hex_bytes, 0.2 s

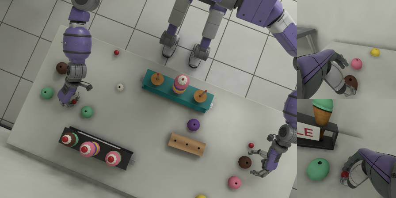R -355 1498 193, 11 98 -14, -79 0 -62, 19, tips 15 30 124, 24 63 126, 7 64 125, -10 40 64. L 450 1443 -85, -56 82 -8, -14 -1 99, 65, tips 15 -7 125, 24 -87 125, 6 -88 125, -10 -40 66. Base. Camera 2256, 0 99 13, 100 0 0

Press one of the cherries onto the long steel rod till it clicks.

83B7DE6ED8087FF7D6F6E8008008007FB7EE7F97FA7F37F88008017DD80080080080080080050B800800800800800800800800800800800800800800800
